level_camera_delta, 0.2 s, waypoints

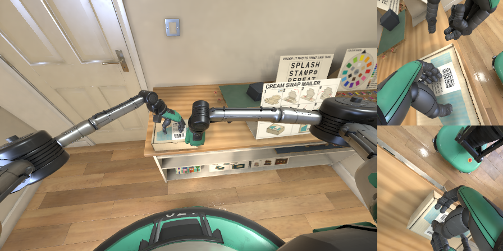R 36 451 344, -9 59 80, 4 81 -59, 24, tips 15 27 124, 24 67 125, 6 66 125, -10 40 66, -21 39 60. L -77 507 387, -13 99 -11, -94 -16 -30, 61, tips 15 -9 124, 21 -86 125, 5 -83 125, -12 -86 121, -28 -88 110. Base. Head -6 48. Camera 1399, 0 77 64, 100 0 0

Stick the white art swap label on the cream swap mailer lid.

R500500501500500500501t500500500i500500500m500500500r500500500l500500500 L499502518500492501502t500499500i500501501m498495501r500500500 B500500500
